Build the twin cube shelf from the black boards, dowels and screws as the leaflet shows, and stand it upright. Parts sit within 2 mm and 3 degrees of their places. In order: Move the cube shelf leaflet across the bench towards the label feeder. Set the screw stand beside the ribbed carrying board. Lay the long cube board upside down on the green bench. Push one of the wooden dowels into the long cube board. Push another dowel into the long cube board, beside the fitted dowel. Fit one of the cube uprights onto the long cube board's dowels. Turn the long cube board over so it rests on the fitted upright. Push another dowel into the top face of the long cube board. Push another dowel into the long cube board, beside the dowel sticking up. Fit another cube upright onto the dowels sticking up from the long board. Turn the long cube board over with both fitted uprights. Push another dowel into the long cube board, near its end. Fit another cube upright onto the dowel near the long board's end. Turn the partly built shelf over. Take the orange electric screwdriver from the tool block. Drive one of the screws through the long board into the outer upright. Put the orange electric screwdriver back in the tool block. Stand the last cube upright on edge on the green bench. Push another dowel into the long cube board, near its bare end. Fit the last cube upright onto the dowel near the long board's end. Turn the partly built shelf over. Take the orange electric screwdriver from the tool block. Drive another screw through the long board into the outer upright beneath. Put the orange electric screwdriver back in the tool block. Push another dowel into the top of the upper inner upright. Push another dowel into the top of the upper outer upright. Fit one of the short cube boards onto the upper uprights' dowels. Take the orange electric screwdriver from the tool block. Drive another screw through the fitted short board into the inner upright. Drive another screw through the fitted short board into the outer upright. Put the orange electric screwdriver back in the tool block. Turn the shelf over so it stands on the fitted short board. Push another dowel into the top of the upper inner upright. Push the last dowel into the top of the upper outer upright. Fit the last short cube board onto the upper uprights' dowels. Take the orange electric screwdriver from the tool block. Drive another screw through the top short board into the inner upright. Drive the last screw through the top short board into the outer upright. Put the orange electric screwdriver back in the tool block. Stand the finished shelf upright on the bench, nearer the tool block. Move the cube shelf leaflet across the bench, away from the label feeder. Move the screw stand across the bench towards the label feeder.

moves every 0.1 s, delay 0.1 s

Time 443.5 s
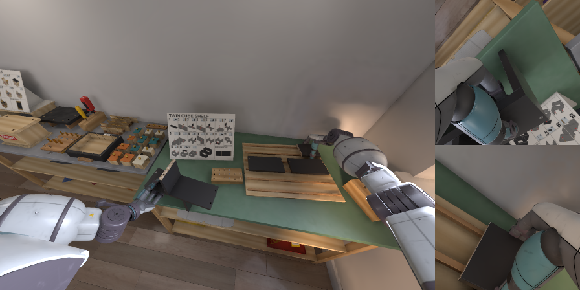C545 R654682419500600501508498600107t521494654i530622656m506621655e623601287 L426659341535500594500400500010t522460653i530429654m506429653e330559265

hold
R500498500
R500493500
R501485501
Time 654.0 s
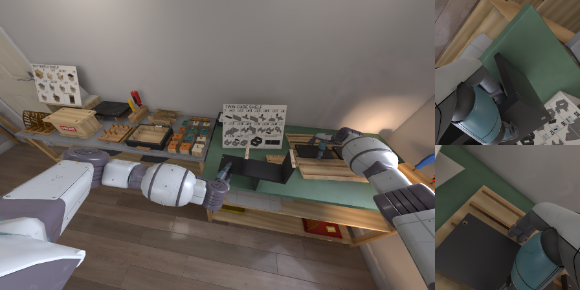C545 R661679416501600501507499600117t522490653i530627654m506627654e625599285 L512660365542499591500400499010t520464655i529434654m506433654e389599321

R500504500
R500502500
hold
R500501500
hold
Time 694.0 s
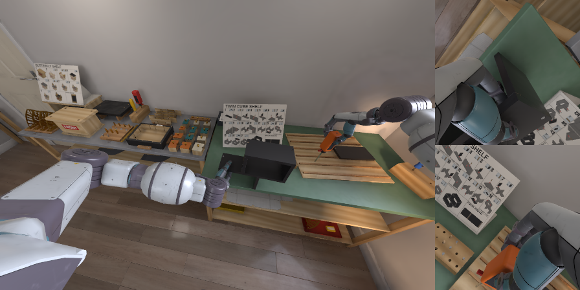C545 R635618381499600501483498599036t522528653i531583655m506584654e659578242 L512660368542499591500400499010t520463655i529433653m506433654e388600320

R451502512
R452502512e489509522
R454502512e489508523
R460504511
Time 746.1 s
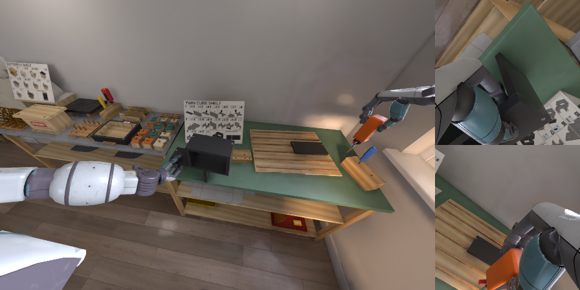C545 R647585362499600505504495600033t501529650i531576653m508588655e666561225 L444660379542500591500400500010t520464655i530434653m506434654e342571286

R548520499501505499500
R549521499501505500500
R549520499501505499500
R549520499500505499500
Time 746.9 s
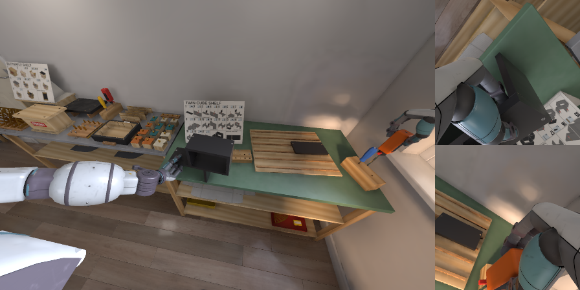C545 R688603362500600506516494598033t501529650i531576653m508588655e666563221 L444660379542500591500400500010t520464655i530434653m506434654e342571286

R544521500501504499500e498507509
R536523500500504499500
R526523500500503499500
R514521500
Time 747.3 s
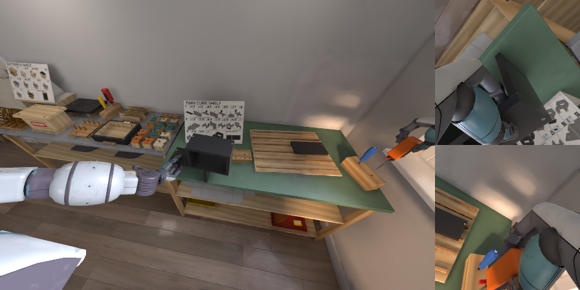C545 R705613362500600506522494597033t501529650i531576653m508588655e665566225 L444660379542500591500400500010t520464655i530434653m506434654e342571286

R506517500
R501509500
R500504500
hold
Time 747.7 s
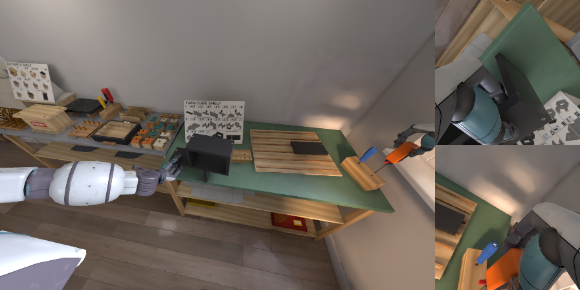C545 R707619362501600507523493597033t501529650i531576653m508588655e665569226 L444660379542500591500400500010t520464655i530434653m506434654e342571286

hold
hold
Rt513539489i498482493
R500498499
R500497499
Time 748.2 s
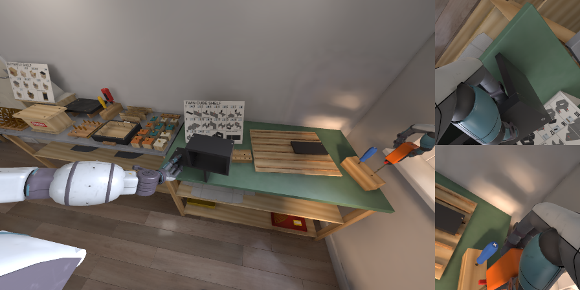C545 R707619362501600507523493597033t501529650i530576653m508588655e665569226 L444660379542500591500400500010t520464655i530434653m506434654e342571286

hold
hold
hold
R500502500500502500500
R500505501500503500500
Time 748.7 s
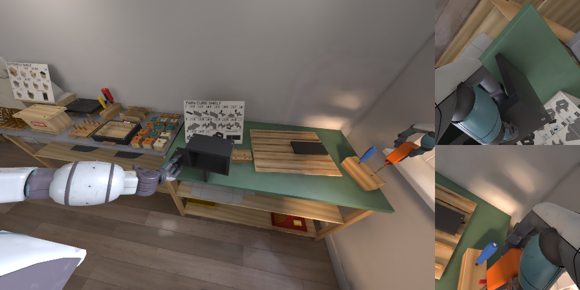C545 R707619362501600507523493597033t501529650i530577654m507588655e665568226 L444660379542500591500400500010t520464655i530434653m506434654e342571286

R500508501500503500500
R500508501500503499500
R500508500
R500507500
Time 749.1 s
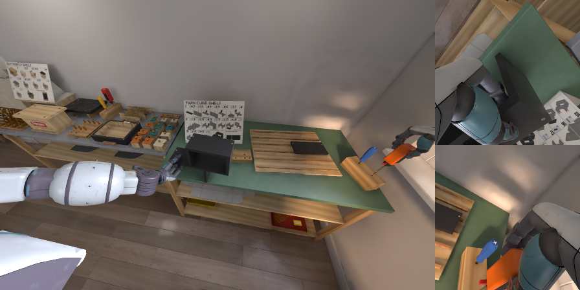C545 R708622363501600507527493596033t501529650i530577654m507588655e665569226 L444660379542500591500400500010t520464655i530434653m506434654e342571286

R500507499
R500506499
R500505500
R500503500
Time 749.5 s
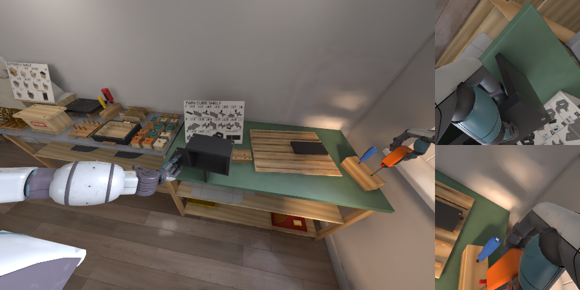C545 R708626362502600507527493596033t501529650i530577654m507588655e664571226 L444660379542500591500400500010t520464655i530434653m506434654e342571286

hold
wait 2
R500503500
R500508500
R500516500
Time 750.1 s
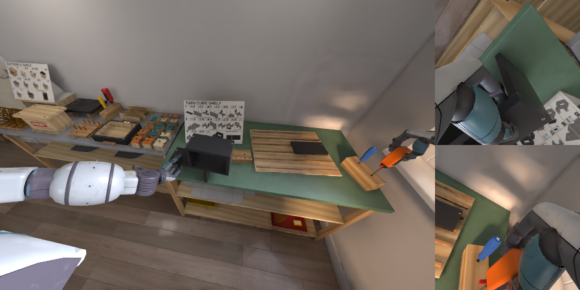C545 R708626363502600507527493596033t501529650i530577653m507588655e664571226 L444660379542500591500400500010t520464655i530434653m506434654e342571286

R500526500 L500500500
R500534499t524540489i500479491m499483494
R501526501
R501512500
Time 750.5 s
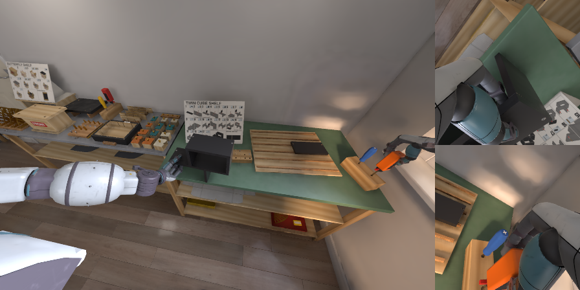C545 R707635362501600506527494596034t502529650i530577654m507588655e663574227 L444660378542500591500400500010t520464655i530435653m506434654e342571286

R498508500t515541488m500485495
R499503501t511541487i498475490
R499502501
Rt510541487
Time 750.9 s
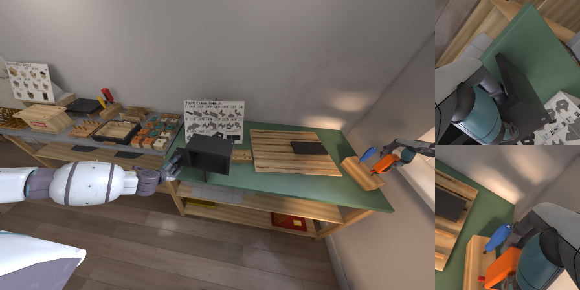C545 R708639362502600506528494596035t509528652i530579654m507587655e663576228 L444660379542500591500400500010t519464655i530434653m506434654e342572287

hold
Rt510541487
hold
R500501501t507531492i500481493m500489496
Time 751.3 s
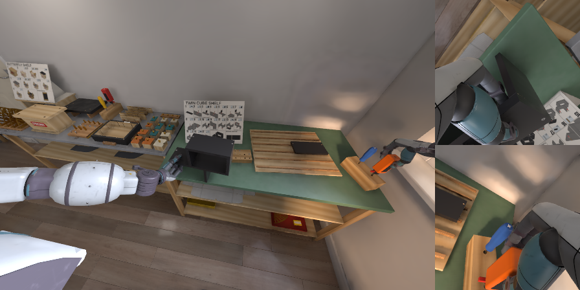C545 R708640362502600506528494596035t507528651i529579654m506587655e663576228 L444660379542500591500400500010t519464655i530434653m506434654e342572286

Rt503511499i500494499m500496499 L500500500
Rt501499500i500501500m500499500 L500501500
Rm501500500
Rt502499500i500501500m500501500
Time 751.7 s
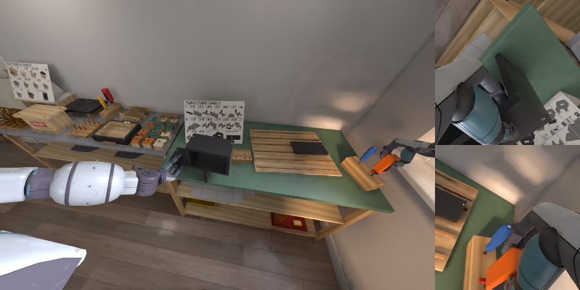C545 R708640363502600506527494596037t505527651i529580654m506588655e663576228 L444660379542500591500400500010t520464655i530434653m506434654e342572287

R500499500i500501500
R501496500t502498500i500503500m500503500
R501490500t506495501i500510500m500506499
R500483500t512492502i500514500m500508499e503490497
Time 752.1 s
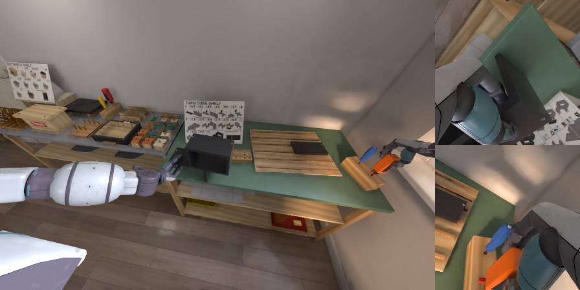C545 R708639363502600506527493596042t507524651i529583654m507590655e663575227 L444660379542500591500400500010t520464655i530435653m506434654e342572286

R500474500t511492502i501514501m499510500
R500469500t508493501i501511500m499509500
R500468500t504497500m499505500
R500472500t502499500m500501500
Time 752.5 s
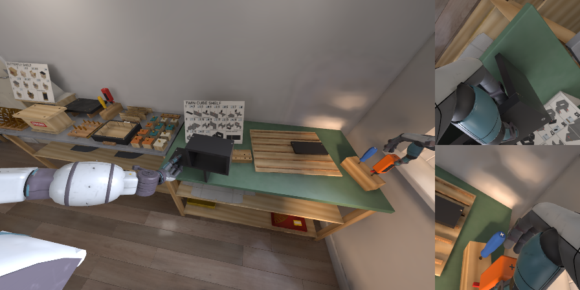C545 R708628362502600507527493596065t519516653i530599655m506601655e664570226 L444660379542500591500400500010t520464655i530434653m506434654e342572286

R501478500m500499500
R500485500
R500493500t501500500
hold
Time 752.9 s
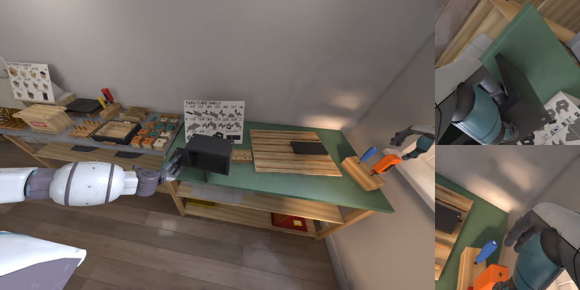C545 R708620362502600507527493596066t521515653i530601654m506601655e665569226 L444660379542500591500400500010t520464655i530435653m506434654e342572286

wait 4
L501500500
L502500499 B500501500
L503500499 B500503500
L504500499t500480495i499510496 B500504500
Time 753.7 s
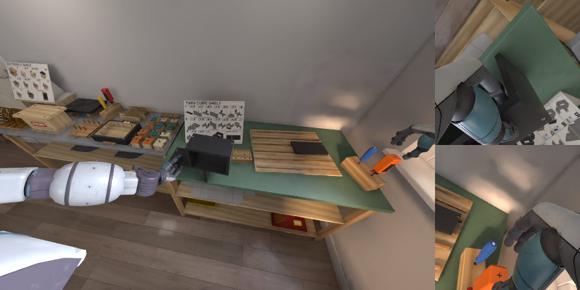C545 R708620362502600507527493596066t521515653i530601654m506601655e664569226 L444660378542500591500400500010t520464655i530434653m506434654e342572287

L505500500 B500504500
L506500499 B500505500
L507500499 B500506500
L508500499 B500507500
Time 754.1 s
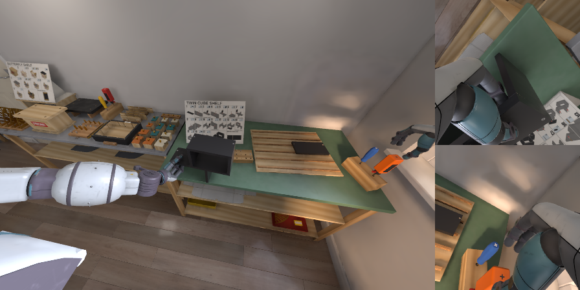C545 R708620362502600507527493596066t521515653i530601654m506601655e665569226 L446660378542500591500400500010t519464655i530434653m506434654e343572287

L509500499 B500508500
L510500498 B500509500
L511500498 B501510500
L512500498 B501511500
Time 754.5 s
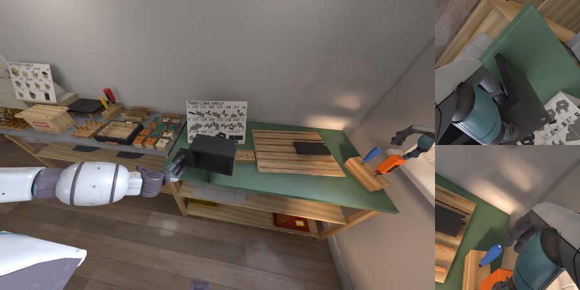C545 R708620362502600507527493596066t521515653i530601654m506601655e665569226 L449660378542500591500400500010t519464655i529435653m506434654e344574289

L513500498 B500512500
L513500498 B500512500
L514500497 B500513500
L514500497 B500514500
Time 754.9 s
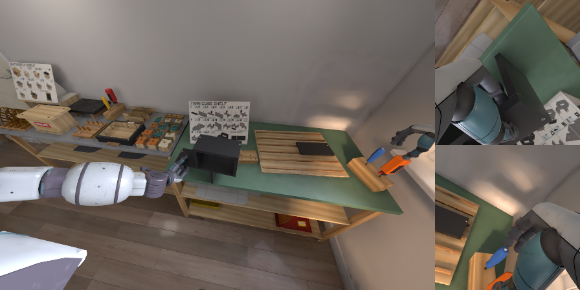C545 R708620362502600507527493596066t521515653i530601654m506601655e664569226 L454660377542500591500400500010t519464655i529434653m506434654e346576292

L515500497 B500515500
L516500497 B501515500
L516500497 B501515500
L517500497 B500516500
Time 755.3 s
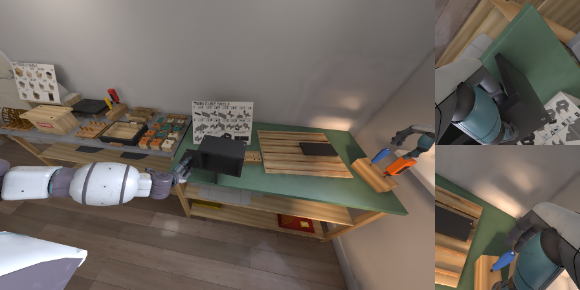C545 R708620362502600507527493596066t521515653i530601654m506601655e665569226 L460660376542500591500400500010t519464655i529434653m506434654e349578294

L517500497 B500516500
L518500496 B500517500
L518500496 B500517500
L519500496e511506512 B500518500
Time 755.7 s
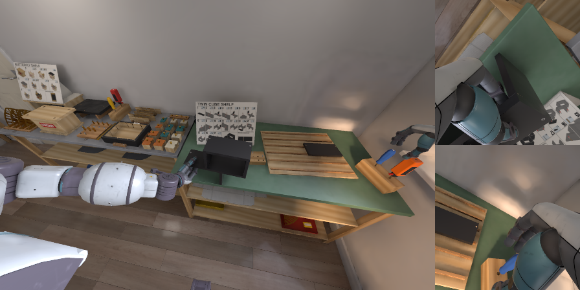C545 R708620362502600507527493596066t521515653i530601654m506601655e665569226 L466660374542500591500400500010t519464655i529434653m506434654e353582298

L518500496 B501518500
L519500496 B501518500
L519500497 B501518500
L519500497 B500518500
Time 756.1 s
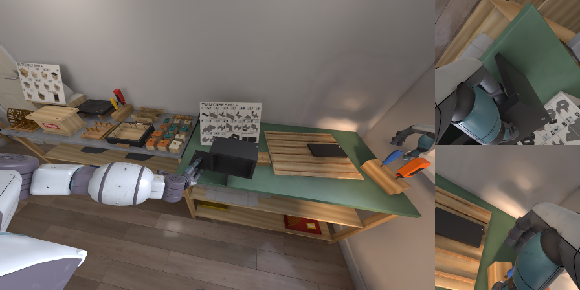C545 R708620362502600507527493596066t521515653i530601654m506601655e665569226 L473660373542500591500400500010t519464655i529434653m506434654e357584302

L519500496 B500519500
L519500496 B500519500
L518500496 B500518500
L518500497 B500518500
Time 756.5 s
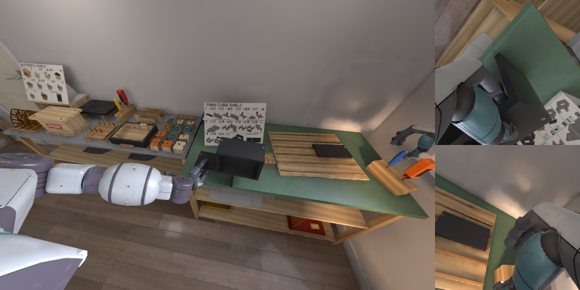C545 R708620362502600507527493596066t521515653i530601654m506601655e664568226 L482660371542500591500400500010t519464655i529434653m506434654e363589307

L518500496 B501518500
L518500496 B501518500
L518500497 B501517500
L518500497500501500500 B500517500
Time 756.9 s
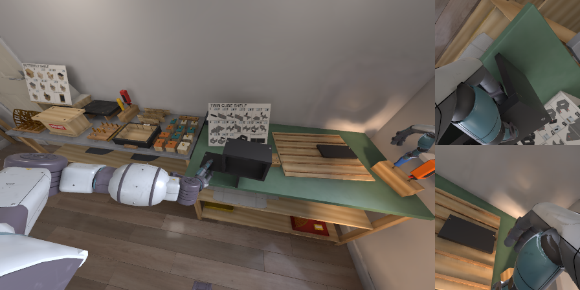C545 R708620362502600507527493596066t521515653i530601654m506601655e664568226 L489660370542500591500400500010t519464655i529434653m506434654e368593310

L517500497e514504509 B500517500
L517500496 B500516500
L516500496 B500516500
L515500497 B500515500
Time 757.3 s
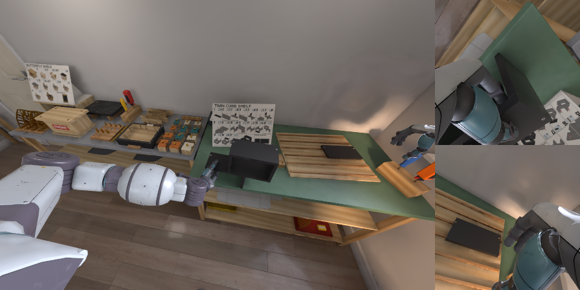C545 R708620363502600507527493596066t521515653i530601654m506601655e664569226 L496660369542500591500400500010t519464655i529434653m506434654e374595313

L515500497 B500515500
L514500497 B501514500
L514500497 B501514500
L512500498 B500513500
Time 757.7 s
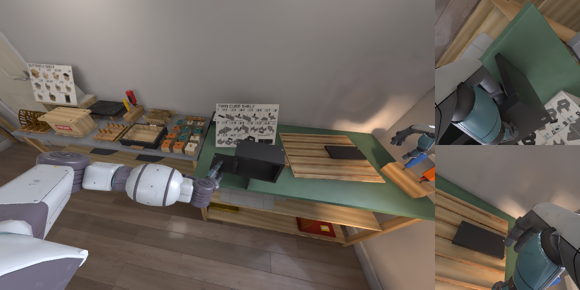C545 R708620363502600507527493596066t521515653i530601654m506601655e665569226 L501660367542500591500400500010t519464655i529434653m506434654e378597315

L512500498 B500512500
L511500498 B500511500
L510500498 B500510500
L510500498 B500509500
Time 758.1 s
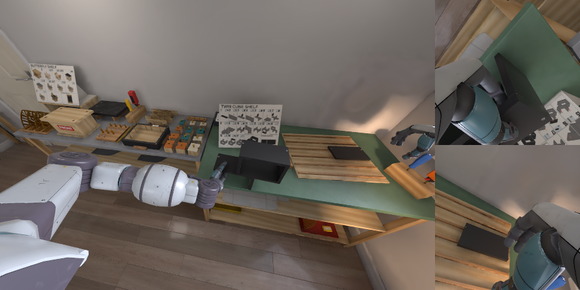C545 R708620363502600507527493596066t521515653i530601654m506601655e664569226 L507660367542500591500400500010t519464655i529434653m506434654e383600317

L509500498 B500508500
L508500498 B500508500
L507500498 B500507500
L506500499 B501506500
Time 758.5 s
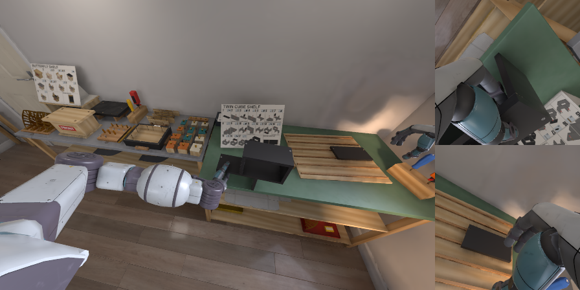C545 R708620362502600507527493596066t521515653i530601654m506601655e665569226 L510660366542500591500400500010t519464655i529434653m506434654e385601318

L505500499 B501505500
L504500499 B500504500
L503500500 B500503500
hold
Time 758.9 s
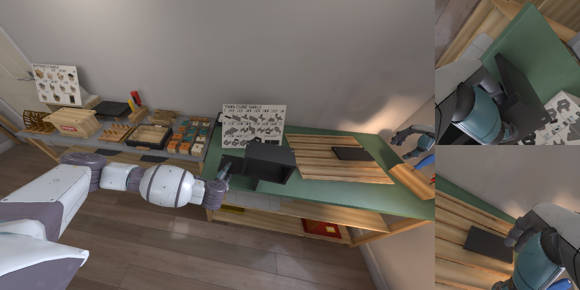C545 R708620362502600507527493596066t521515653i530601654m506601655e665569226 L512660365542500591500400500010t519464655i529434653m506434654e387602318

L501500500
hold
hold
hold
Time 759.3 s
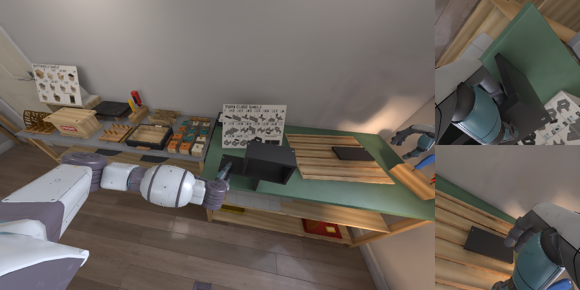C545 R708620362502600507527493596066t521515653i530601654m506601655e665569226 L512660365542500591500400500010t519464655i529434653m506434654e387602318

R495498502501501499500t500501500i500499500m500499500 L500500500t500483496i500508497
R488496504503502497500t500505500i500495500m500495500 Lt500493499i500504499m500502499
R477492507506504494500 Lt500501500i500499500m500499500
R468489510508506492500t500505500i500495500m500495500
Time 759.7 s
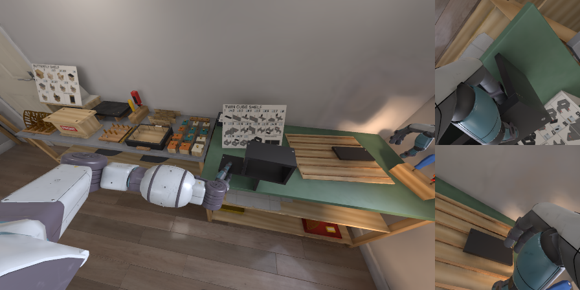C545 R703618364506599511530488595059t521518653i530597654m506597655e665567223 L512660365542500591500400500011t519465655i530434654m506433654e387602318

R457485512511507491500t500504500i500496500m500496500 L499500498i500499500m500499500
R452482511514506490500t500504500m500498500 L498500496t500500499i500499500m500499500
R449481507515504489500t501517498i500489499m500494499 L495500489t500502500i500498500m500498500
R450480503516502490500t500501500i500499500m500499500 L491500482t500504499i500492500m500493500
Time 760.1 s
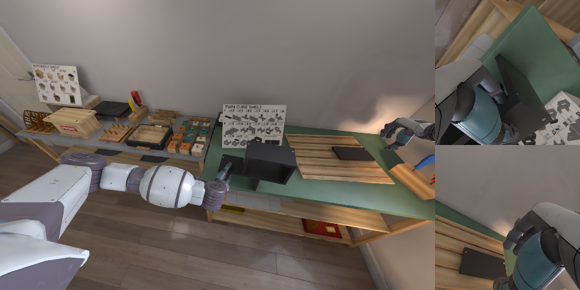C545 R685611369522594527535467588047t522525653i530592654m506593655e666565216 L511660363542500591500400500015t519467655i530432654m506431654e387602318

R451480498517499491500 L488500474t501504499i500489500m500488500
R453479494517497492500 L485499468t502504499i500486501m500486500
R455480490517495493500 L482498463t502505499i500487501m500487500
R457481488517494494500 L480497462500501500500t501507500i500487501m500488501
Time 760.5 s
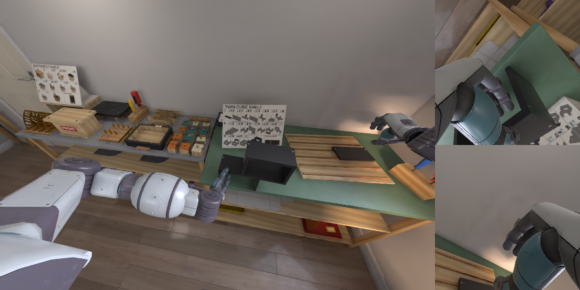C545 R666602368531582549527443578049t521523653i530593654m506593655e667562208 L505660351543500591500400500034t521472654i530417654m506417654e380604312

R459483485516493495500 L481496464t501507499i500490500m500490500e481499486
R461484484516493496500 L483495469500501500500t500504500
R462486483517492496500 L487496477500501500500i500497500m500497500
R463487482517491497500 L492498485
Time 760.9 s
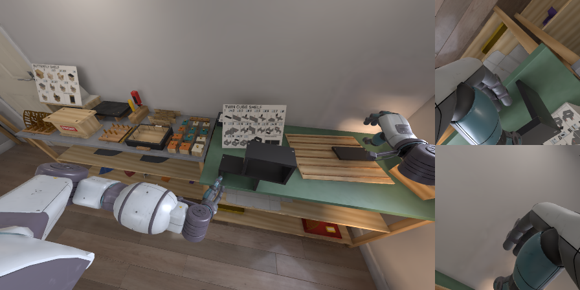C545 R651595363531568567517427566050t521523653i530593654m506593655e667556203 L499658339544501590500400501050t521478653i530408654m506407654e375603308

R463488480517490497500 L497498494
R464489479516490498500 L499500498
R463492479516490498500
R462495478517491498500
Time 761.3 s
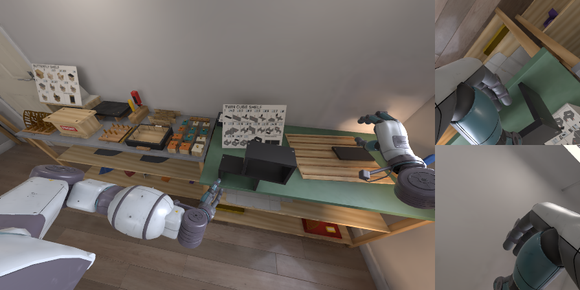C545 R632588354521546586504412547050t521523653i530593654m506593655e668546199 L497658336544500590500400500050t521478653i530407655m506407655e372603306

R461497478517491499500
R460500477517491500500
R460503478516491500500
R458507479515491500500
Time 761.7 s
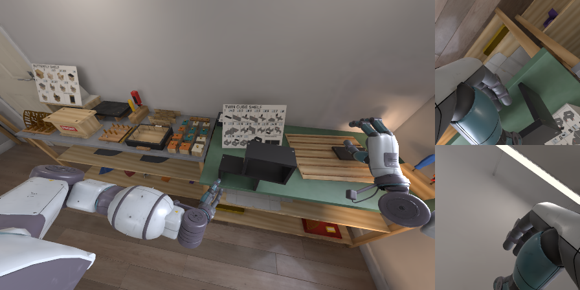C545 R616587346511527596499404527050t521523653i530593654m506593655e667550199 L497658336544500590500400500050t521478653i530407655m506407655e372603306

R458511480515493500500e495544504
R457516481514494501500
R457521484512495501500
R457525486510496501500
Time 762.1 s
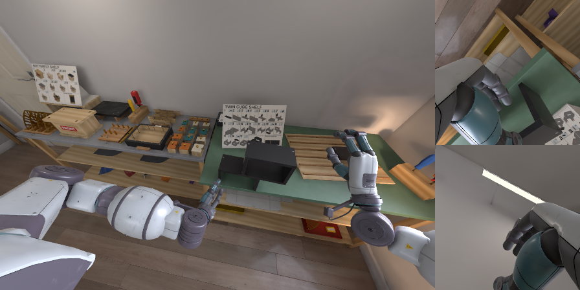C545 R598590337501508600498400508050t521523653i530593654m506593655e665567200 L497658336544500590500400500050t521478653i530407655m506407655e372603306

R458530488509498502500
R459533490507500502500 L500500500
R460537492505501501500
R462539494504502501500e471556506
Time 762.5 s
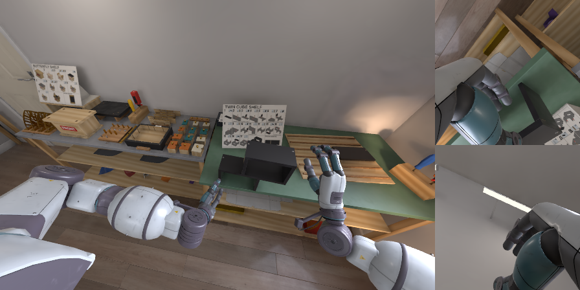C545 R578603332499495600500400495050t521523653i530593654m506593655e655598201 L497658336544500590500400500050t521478653i530407655m506407655e372603306

R463541496503504501500e468554507
R464541498501504501500
R464543499500505501500
R465544500499505500500
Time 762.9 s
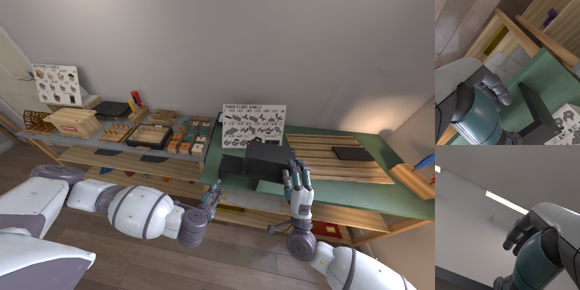C545 R565618331504492600501400492050t521523653i530593654m506593655e645615204 L497658336544500590500400500050t521478653i530407655m506407655e372603306

R466544501498506500500
R468544502498506500500
R468545502497507500500
R469544503497507500500
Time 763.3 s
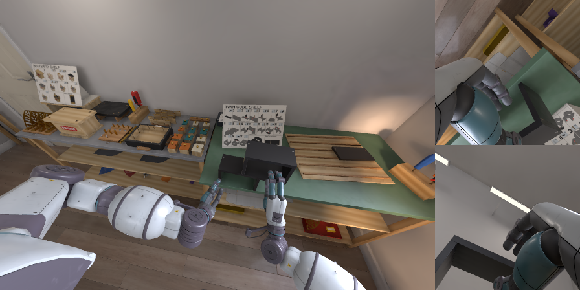C545 R552636331513493599501400493050t521523653i530593654m506593655e628633205 L497658336544500590500400500050t521478653i530407655m506407655e372603306

R471543505496507500500
R474540506497507499500
R480532510497505500500
R488523515497504500500
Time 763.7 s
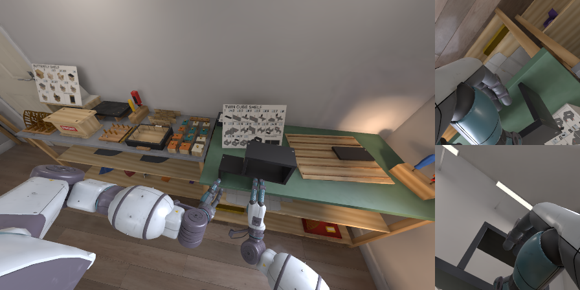C545 R540654334524497597500400497050t521523653i530593654m506593655e608648208 L497658336544500590500400500050t521478653i530407655m506407655e373603306

R496513517
R500506514
R502501509
R501500504
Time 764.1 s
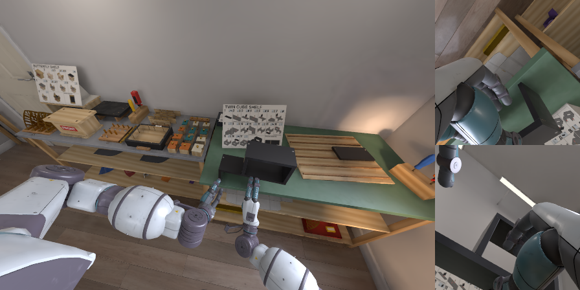C545 R539658340526498597500400498050t521523653i530593654m506593655e604650211 L497658336544500590500400500050t521478653i530407655m506407655e372603306

hold
hold
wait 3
L500499501
hold
